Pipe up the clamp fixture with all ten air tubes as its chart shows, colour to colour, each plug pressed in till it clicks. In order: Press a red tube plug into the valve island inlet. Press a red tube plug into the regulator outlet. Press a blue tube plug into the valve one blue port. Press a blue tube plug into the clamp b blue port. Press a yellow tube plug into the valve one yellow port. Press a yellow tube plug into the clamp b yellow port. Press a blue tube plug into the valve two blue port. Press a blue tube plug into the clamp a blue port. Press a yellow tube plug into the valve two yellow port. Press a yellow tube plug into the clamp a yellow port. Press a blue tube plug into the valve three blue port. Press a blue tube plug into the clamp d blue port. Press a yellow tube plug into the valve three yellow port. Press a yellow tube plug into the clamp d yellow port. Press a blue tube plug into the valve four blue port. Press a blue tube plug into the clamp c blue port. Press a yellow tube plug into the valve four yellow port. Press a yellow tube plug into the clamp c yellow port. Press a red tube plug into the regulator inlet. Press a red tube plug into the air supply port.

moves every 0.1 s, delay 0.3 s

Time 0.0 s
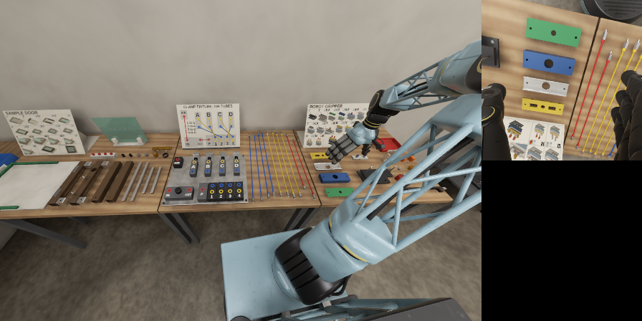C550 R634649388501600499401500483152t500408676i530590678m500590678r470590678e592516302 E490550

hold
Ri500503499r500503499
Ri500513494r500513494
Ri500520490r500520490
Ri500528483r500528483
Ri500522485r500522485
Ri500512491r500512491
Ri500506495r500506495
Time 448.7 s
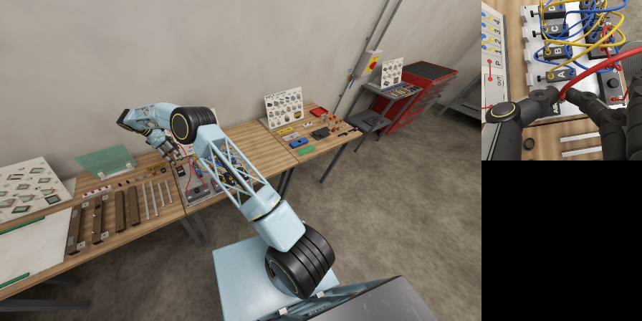C549 R400676430553583519535500406006t500485675i530603673m500513677r470595676e458583361 E483549

R490539505505485497500
R496539500503492499500
R500537497
R502533496
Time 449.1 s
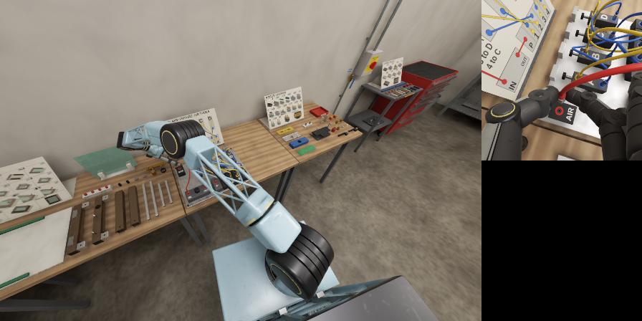C549 R391692438550573547568500427006t500485675i530603673m500513677r470595676e449593357 E483549

R502527497
R501519498
R501512499
hold
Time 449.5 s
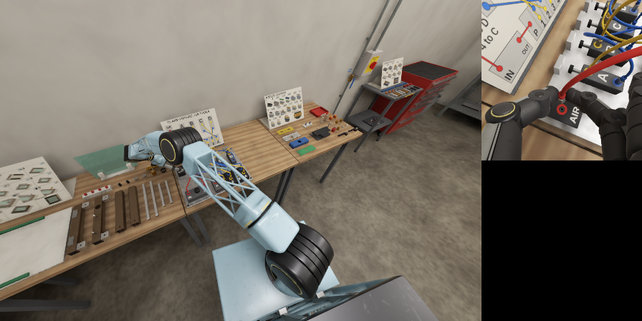C549 R390707437547571552573501432006t500485675i530603673m500513677r470595676e447600356 E483549

R501502499
R500500500
hold
hold
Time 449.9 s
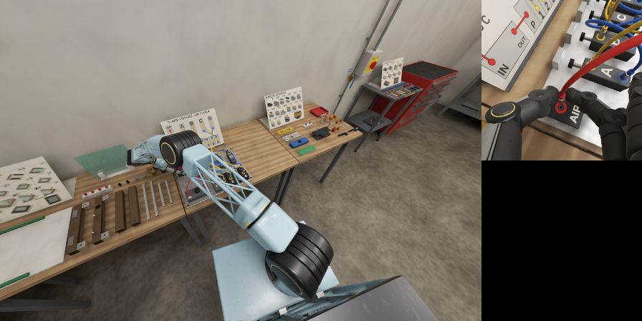C549 R390713437547571552573501432006t500485675i530603673m500513677r470595676e446603356 E483549

R500502499e502503503
R499506498
R498512497500500499500
R497515497
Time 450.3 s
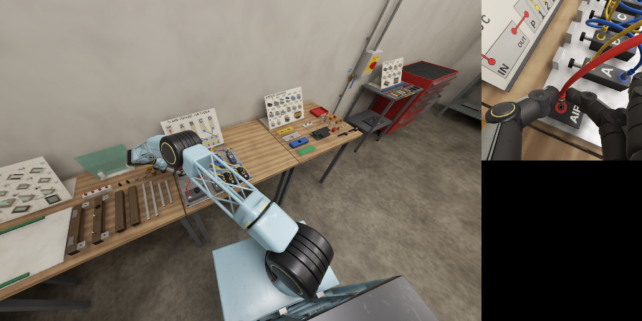C549 R390713437547571552573501432006t500485675i530603673m500513677r470595676e446603356 E483549

R497514497
R499512499
R500510499500499500500
R500509499
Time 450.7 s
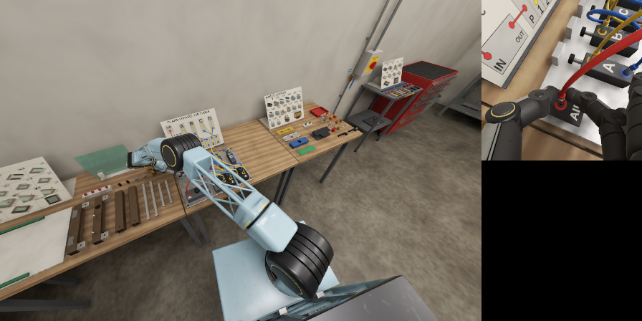C549 R389717436548571552573501432006t500485675i530603673m500513677r470595676e445608356 E483549

R500509500
R501510500
R501511500
R501510500
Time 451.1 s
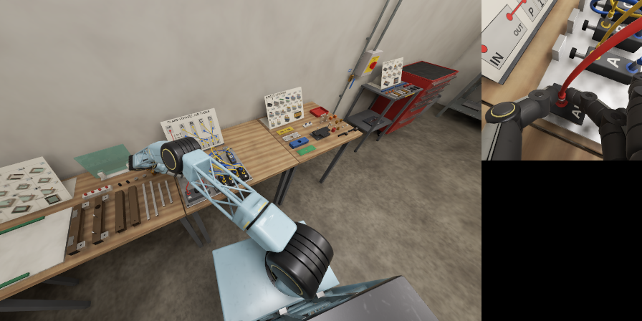C549 R389721435547571553574501433006t500485675i530603673m500514677r470595676e444611356 E483549

hold
hold
R501507500
R501506500t500513495i500503498m500480491
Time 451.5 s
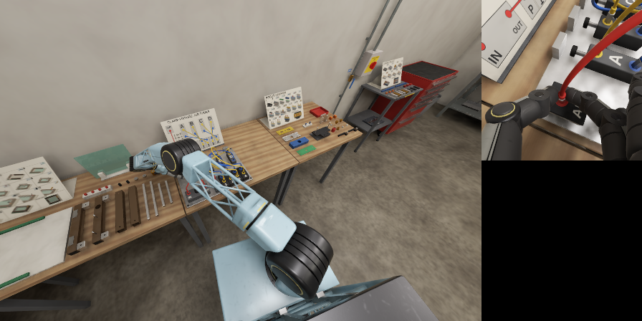C549 R388723436547571553574501433006t500485675i530603673m500514677r470595676e443613356 E483549

R501504500t500501500i500501500m500498500
R501503500t500499500m500500501
Rm500500499
Rt500499499m500500499
hold
R501499500t500496500i500501499m500504500r500504498
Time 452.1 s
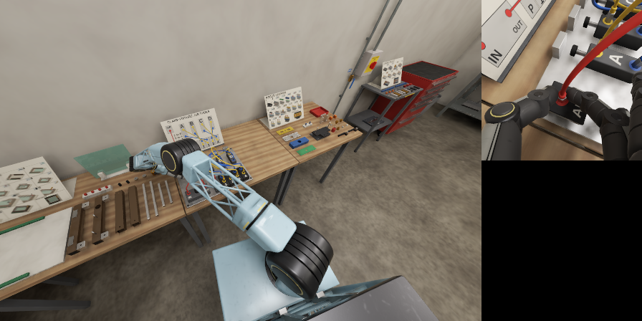C549 R389723435547571553574501433010t500483676i530603673m500516679r470595676e443612356 E483549

Rt500494500i500511492m500506500r500516491
Rt500493500i500514491r500519489
Rt500496500i500515490m500503500r500519488
Ri500512491r500515489
R499498499t500500501i500508493r500511492
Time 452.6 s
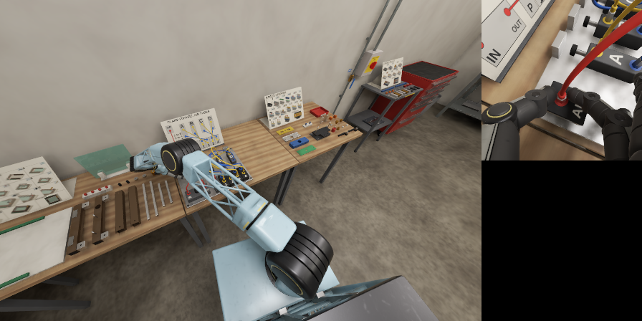C549 R389724435547571552574501433016t500480675i530606671m500519678r470600674e444612356 E483549

R497496497r500507494
R494492494i500503497
R493488491i500505496
R491485489r500501499
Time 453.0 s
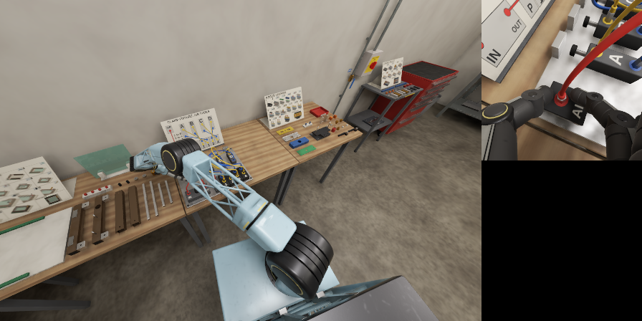C549 R389723435547571552574501433023t500476675i530622660m500522678r470621660e443612356 E483549

R490484488i500503497
R491487490
R494491493
R498496497
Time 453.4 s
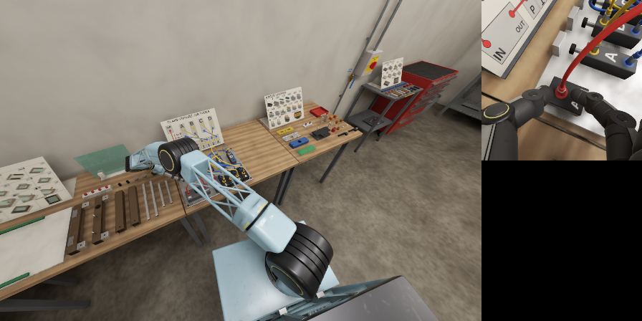C549 R386719432547571553574501433023t500476676i530624658m500522678r470624657e442610354 E483549

hold
hold
hold
R500499500
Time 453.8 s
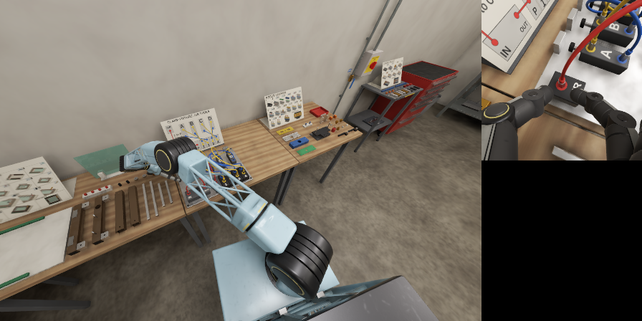C549 R383715429547571553574501433023t500476676i530625657m500522678r470624657e441607352 E483549

hold
hold
R501499500
hold
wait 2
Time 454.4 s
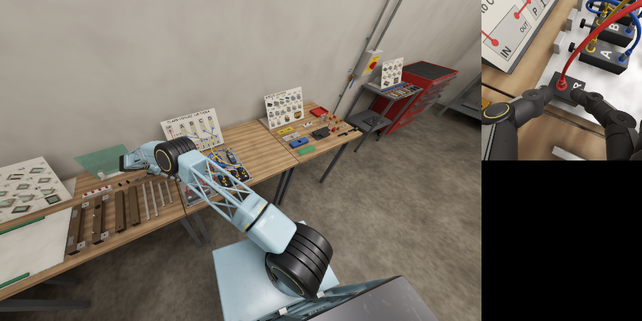C549 R383715429547571552574501433023t500476676i530625657m500522678r470624657e441607352 E483549

R498497498
R496494496
R492488491500501500500
R489483486499501500500t500499500m500501501
R485477479499502501500
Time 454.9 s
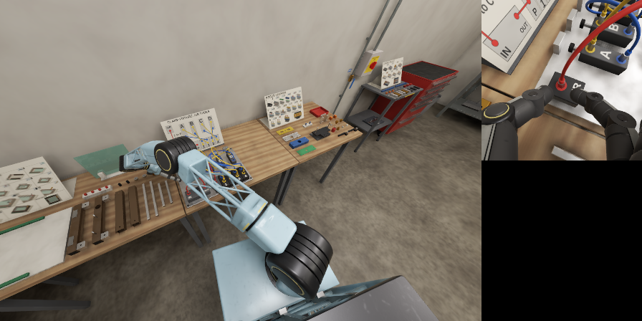C549 R383714428547571552574501433023t500476676i530625657m500522678r470624657e441607352 E483549

R483473473498504501500t500498500m500502500
R481472467498507502500t500497500m500503500
R481472464497509502500t500499500m500501500
R481472462497509503500t500496500m500503500e493496490
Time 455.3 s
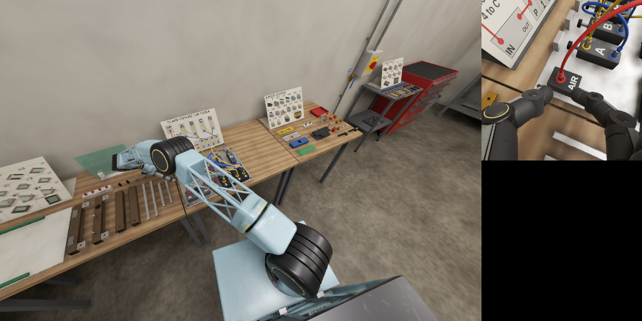C549 R378708423548572551573501431024t500475676i530625657m500523678r470624657e440603349 E483549

R483474463496510503500t500499500m500501500e495497490
R486478469497509503500t500496500m500504500
R488483475498507502500t500499500m500501500
R492488482498505501500t500496500m500504500
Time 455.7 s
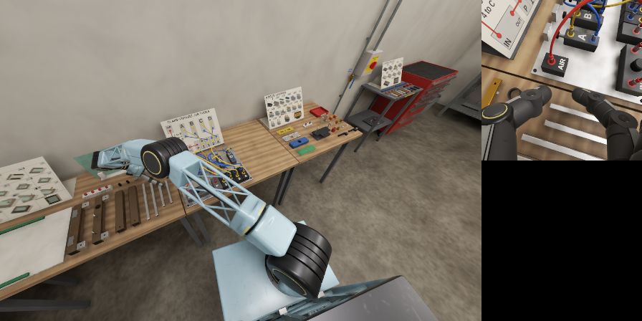C549 R370696408550575543565501424028t500473676i530625657m500525678r470624657e437600343 E483549

R496493489498504501500
R499497496t500497500
R500499498
hold
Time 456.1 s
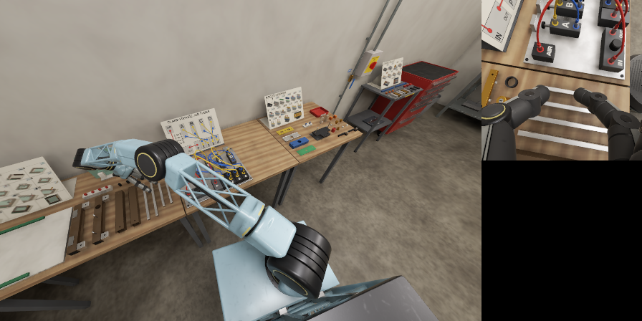C549 R365688397551578535557500418034t500470676i530625657m500528678r470624657e434599339 E483549

hold
hold
hold
hold
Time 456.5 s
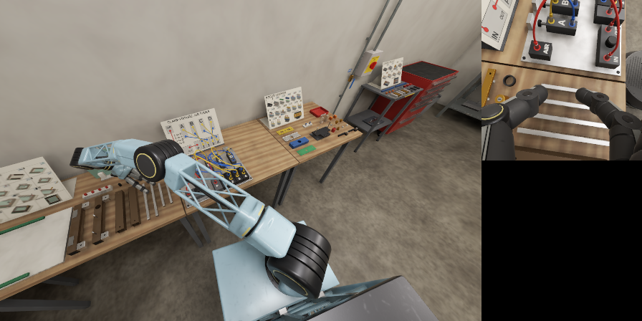C549 R364688395551579534555500416039t500468676i530625657m500530678r470624657e434599339 E483549

R501500501
hold
hold
hold
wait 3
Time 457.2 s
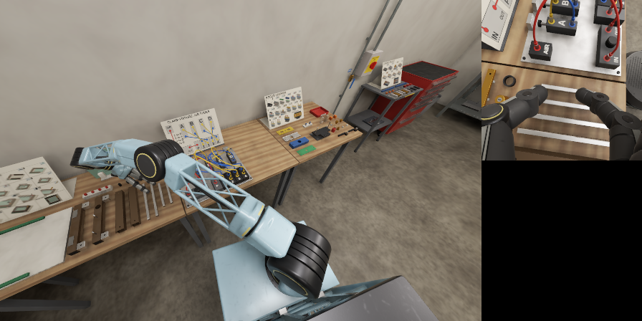C549 R364688395551579534555500416039t500468676i530625657m500530678r470624657e434599339 E483549

hold
hold
hold
hold
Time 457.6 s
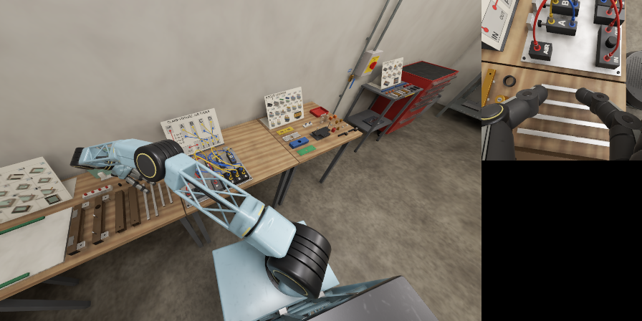C549 R364688395551579534555500417039t500468676i530625657m500530678r470624657e434599339 E483549

hold
